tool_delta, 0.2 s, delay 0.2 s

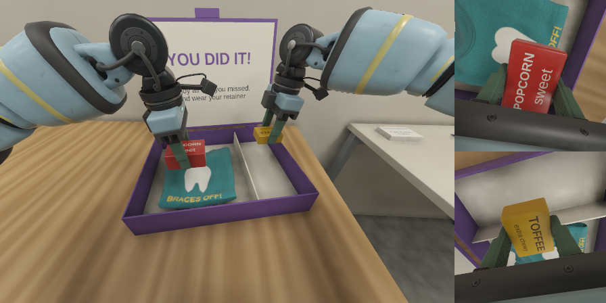R 118 229 376, -18 98 -2, 14 1 -99, 52. L -96 223 274, 13 99 1, 14 0 -99, 57. Base. Head 3 38. Camera 366, 0 62 79, 100 0 0

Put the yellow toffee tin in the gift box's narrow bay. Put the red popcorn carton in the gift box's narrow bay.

R508466528500501500499 L500500500500500500498 B500500500
